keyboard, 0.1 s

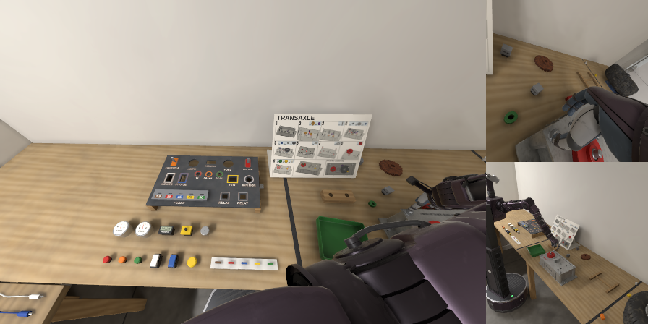R 600 527 248, 0 100 0, 88 0 48, 41, tips 13 13 104, 20 66 105, 5 66 105, -8 34 55, -18 32 50. Base. Head -20 50. Camera 668, 0 77 64, 100 0 0

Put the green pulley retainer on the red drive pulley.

> a8 f14 w13 x1
